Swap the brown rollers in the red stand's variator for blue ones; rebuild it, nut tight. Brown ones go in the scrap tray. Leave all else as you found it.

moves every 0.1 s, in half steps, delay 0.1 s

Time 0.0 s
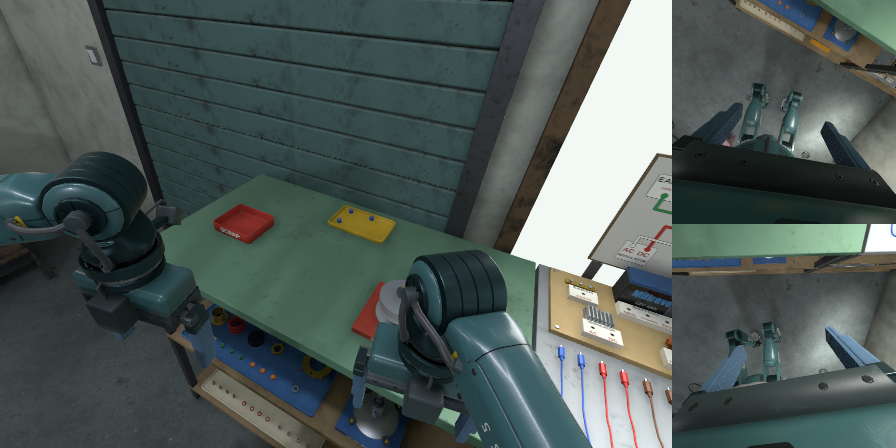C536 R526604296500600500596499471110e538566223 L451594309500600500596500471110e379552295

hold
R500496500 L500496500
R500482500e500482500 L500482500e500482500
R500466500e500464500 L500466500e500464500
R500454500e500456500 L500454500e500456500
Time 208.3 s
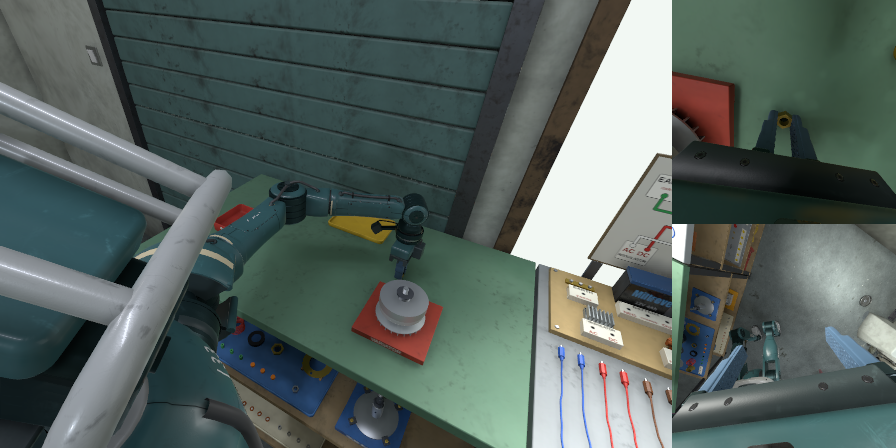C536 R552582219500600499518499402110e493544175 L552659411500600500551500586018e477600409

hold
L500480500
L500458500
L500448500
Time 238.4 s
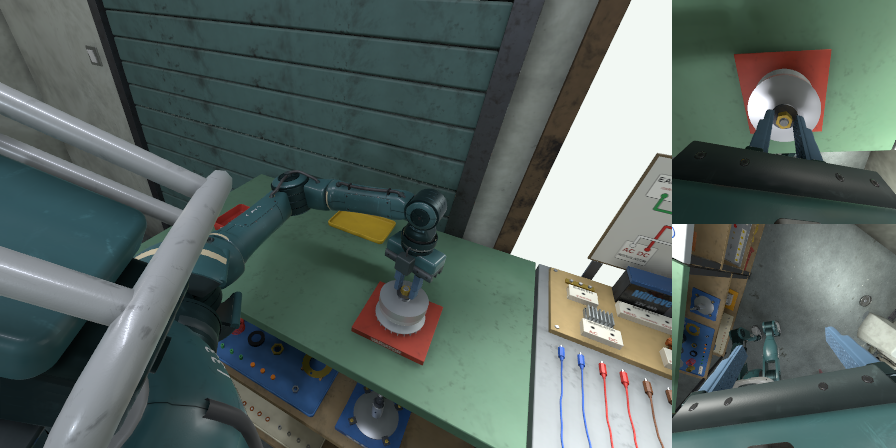C536 R552582219500600499518499402110e493544175 L544634373499600501578501437028e480593408

L500500500500394500500
L500500500499402498500
L500500500499438498500
L500500500500478500500
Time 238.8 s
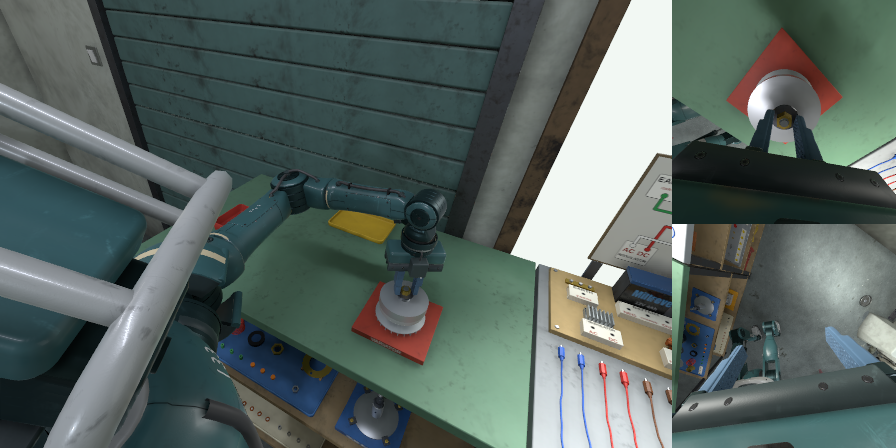C536 R552582219500600499518499402110e493544175 L544634373499600501599501510028e480592408

hold
L500500500500500500472
hold
hold
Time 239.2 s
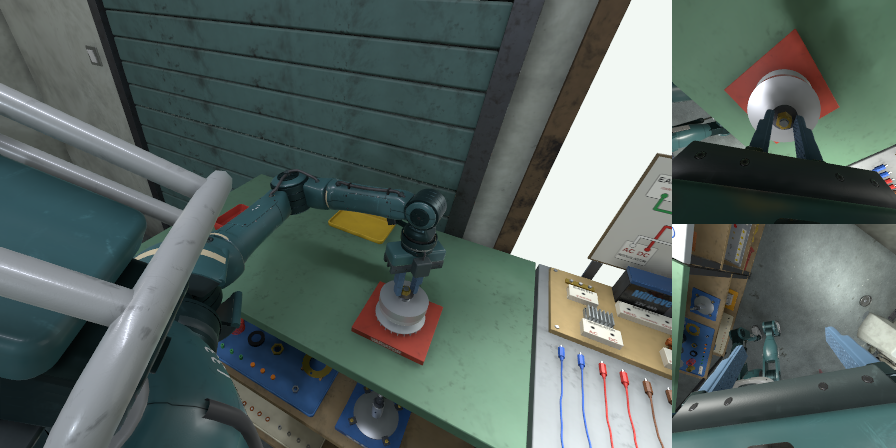C536 R552582219500600499518499402110e493544175 L544634373499600501598501520028e480592408

hold
L500500500500508500500
L500500500500546500500
L500500500501584502500e500498500
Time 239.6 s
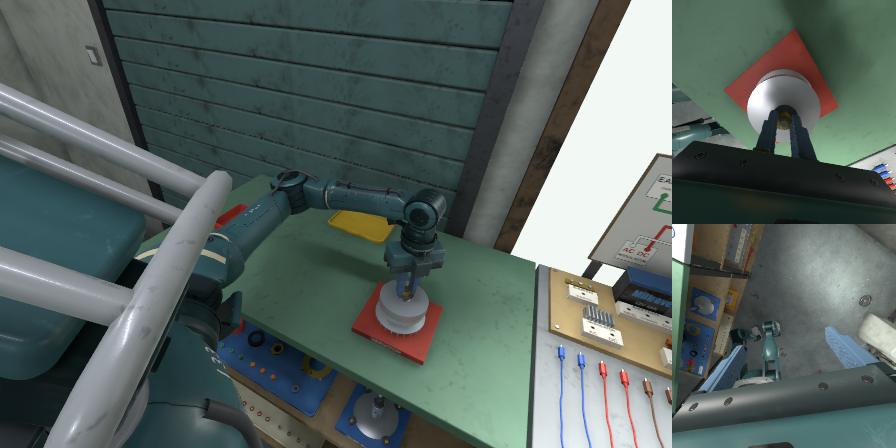C536 R552582219500600499518499402110e493544175 L544634373499600501598500518018e480592408

L500500500501602502500
L500500500501606502500
L500500500501606502500
L500500500501606502500e498496501
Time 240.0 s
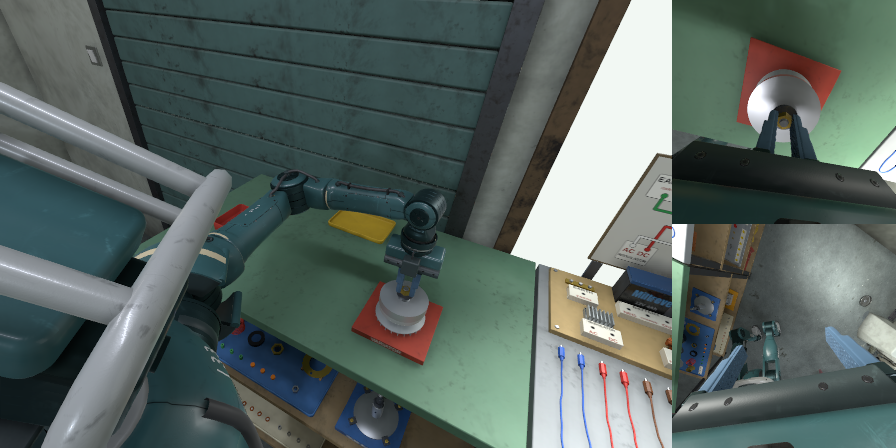C536 R552582219500600499518499402110e493544175 L545634373500600501587501450018e480593408

L498500501501604502500
L498500501501604502500
L498500501501606502500
L498500501501606502500
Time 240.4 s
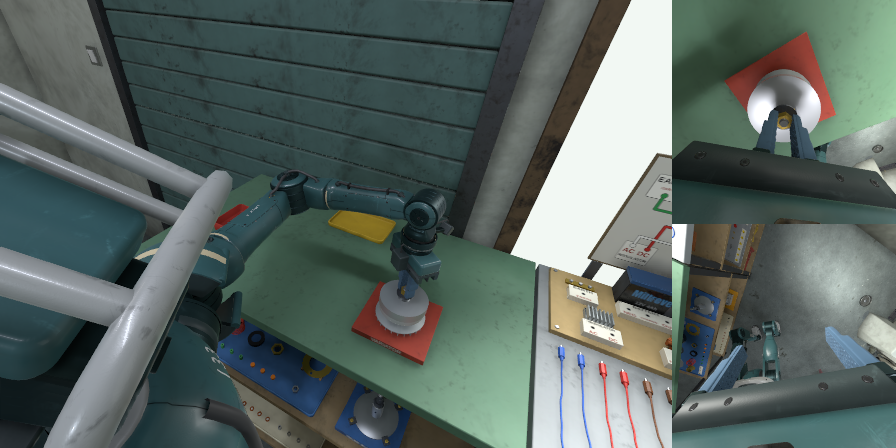C536 R552582219500600499518499402110e493544175 L545634373500600500525500403018e480593408

L498500501501606502500
L498500501502606501500e500498500
L498500501502604501500
L498500501502604501500
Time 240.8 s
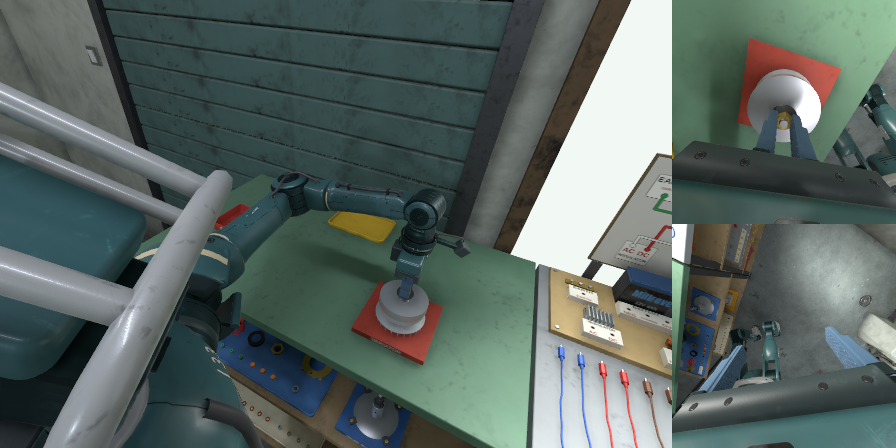C536 R552582219500600499518499402110e493544175 L545634373500600500448500415018e480594408

L498500501501606502500
L498500501501606502500e498498501
L498500501501606502500
L498500501501604502500
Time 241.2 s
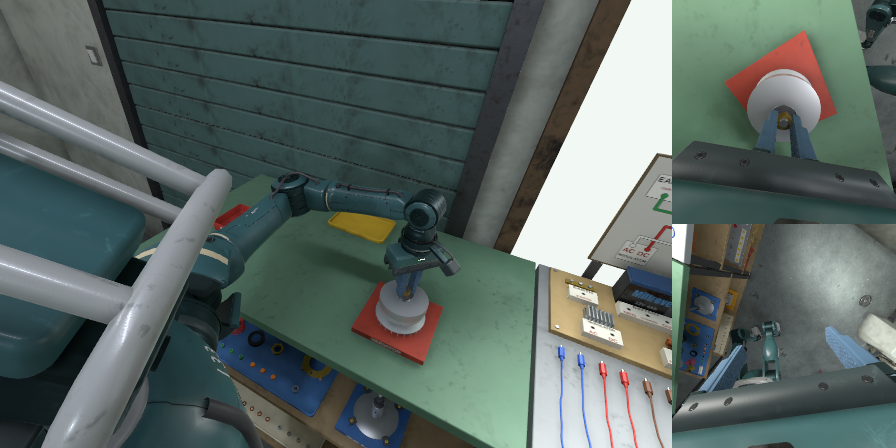C536 R552582219500600499518499402110e493544175 L545634372499600500403499478018e480594408

L501500502500606500500
L501500502500606500500e498498501
L501500502502606499500
L500500500502606499500
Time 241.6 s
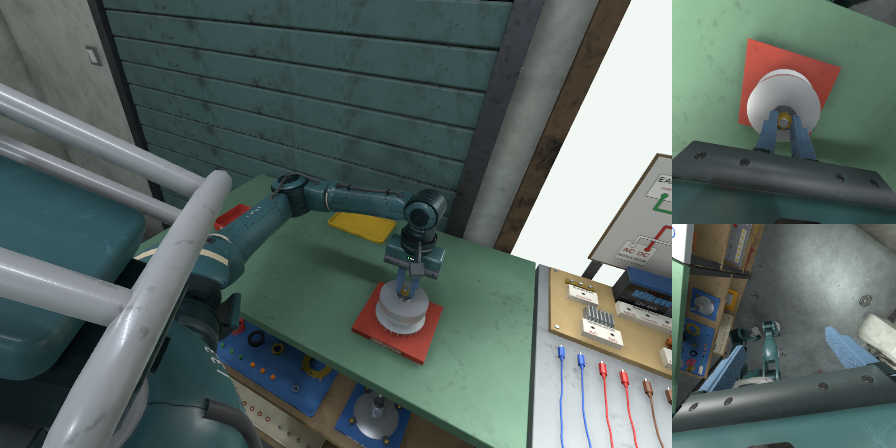C536 R552582219500600499518499402110e493544175 L544634372499600500416499554018e480594408

L500500500501606502500
L500500500501600502500
L500500500500566500500
hold
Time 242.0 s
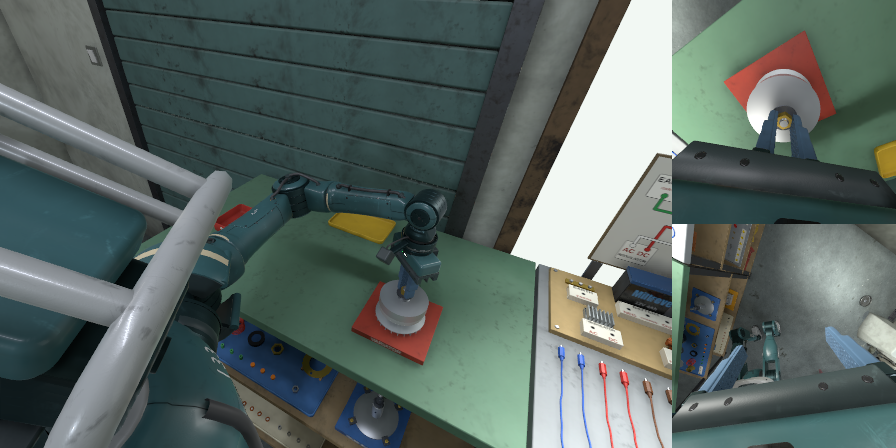C536 R552582219500600499518499402110e493544175 L544634373499600501475499597019e480595408

hold
hold
L500500500500502500512
hold
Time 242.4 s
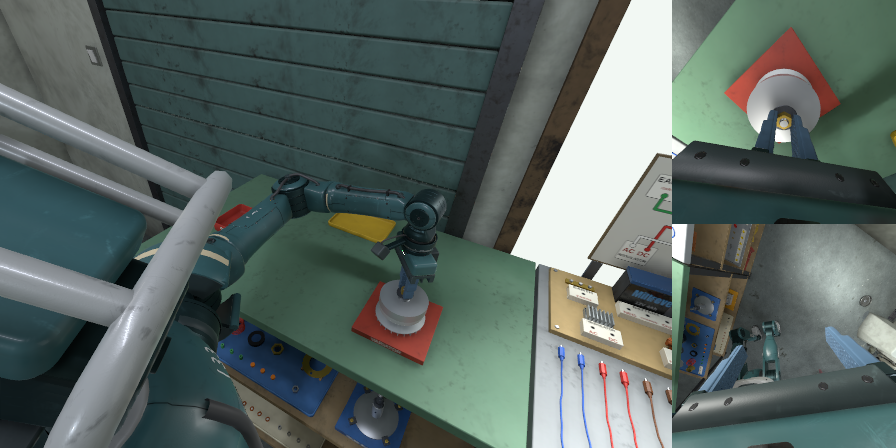C536 R552582219500600499518499402110e493544175 L544634373499600500486499599020e480595408

hold
hold
L500490500
L500470500e503480497
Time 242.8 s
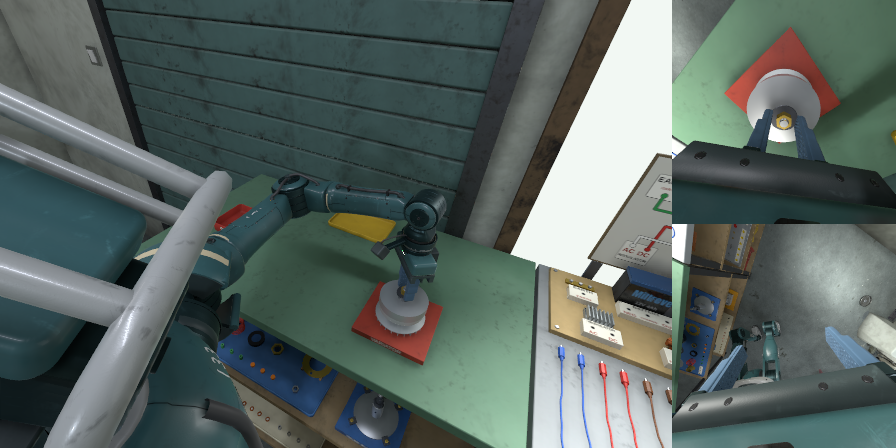C536 R552582219500600499518499402110e493544175 L544634373499600500486499599032e480595408

L500452500500494500500
L496442499500480500500
L493438498500468500500e501472498
L488436495500464500500e499458496
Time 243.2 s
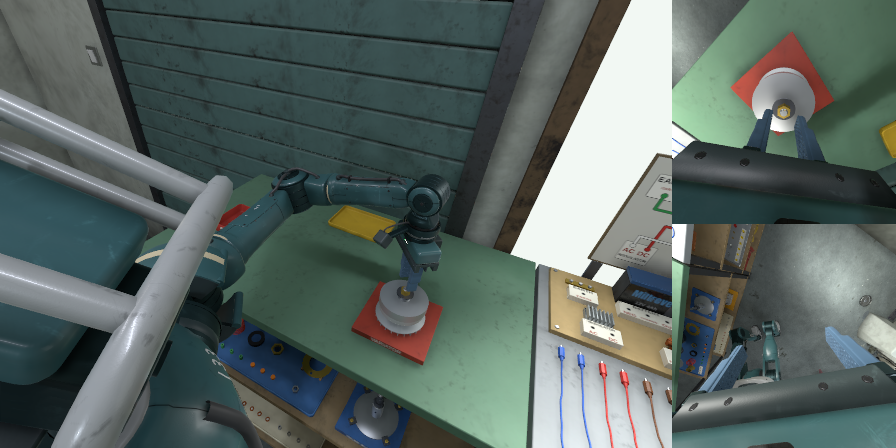C536 R552582219500600499518499402110e493544176 L544625373499600500480499598032e481591407

L481434493500464500500e491448497
L474438491500464500500e482446497
L465446488500462500500e475450499
L453458483500464500500e468462503
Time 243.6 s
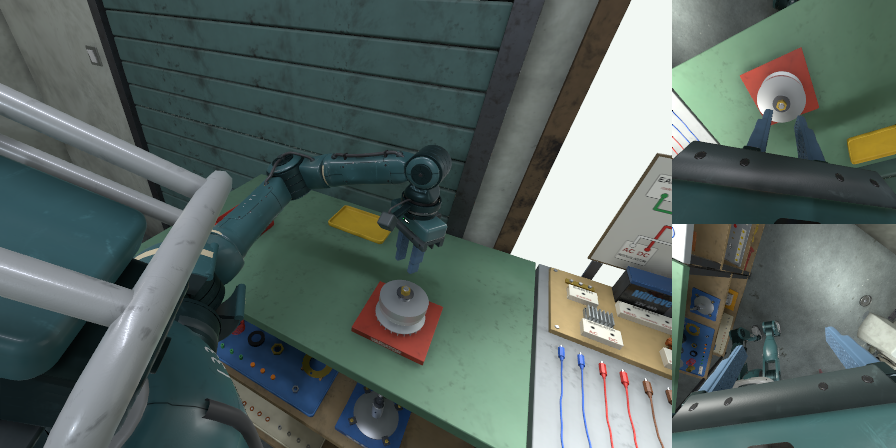C536 R552582219500600499518499402110e493544175 L540611371500600501454499589032e479581407

L454478485500470500500e471480507
L465502488498476501500e478498509
L481512491499484502500
hold
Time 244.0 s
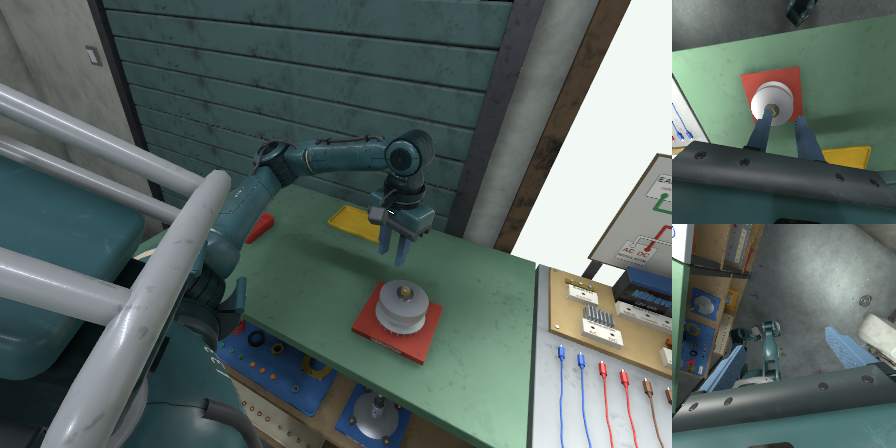C536 R552582219500600499518499402110e493544175 L531606368500600501435499576032e472576408

hold
L500500500
hold
hold
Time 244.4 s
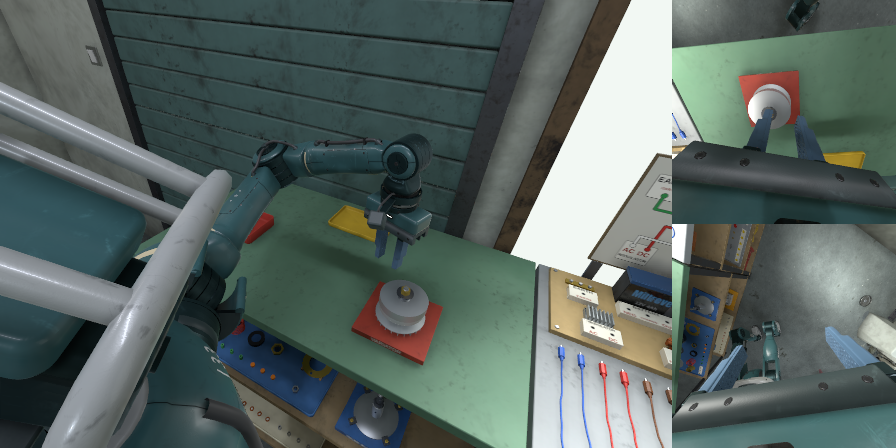C536 R552582219500600499518499402110e493544175 L530606368499600501432499574032e472576408

hold
hold
hold
hold
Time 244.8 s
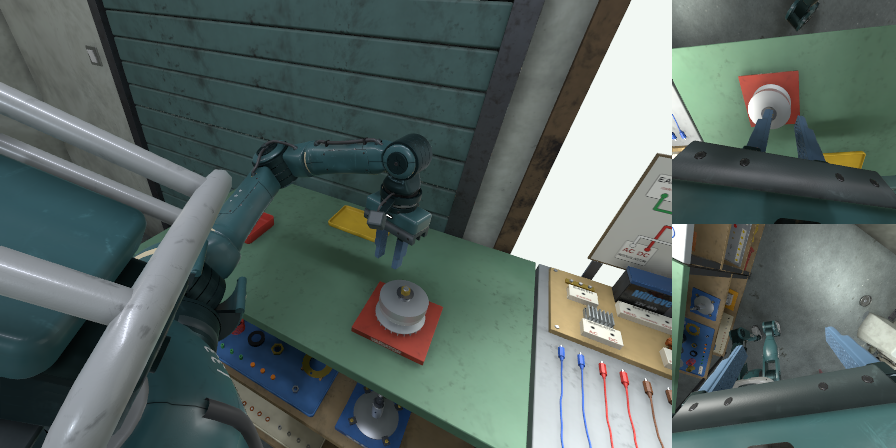C536 R552582219500600499518499402110e493544175 L530606368499600501433499574032e472576408

hold
hold
hold
hold
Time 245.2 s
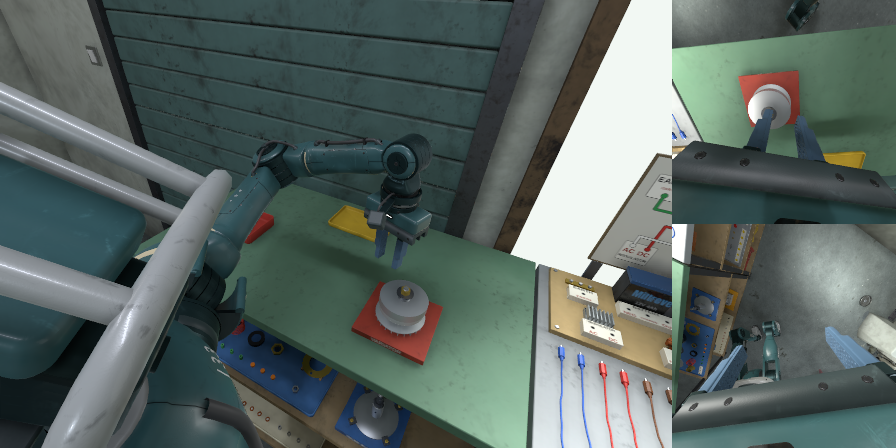C536 R552582219500600499518499402110e493544175 L530606368499600501433499574032e472576408

done
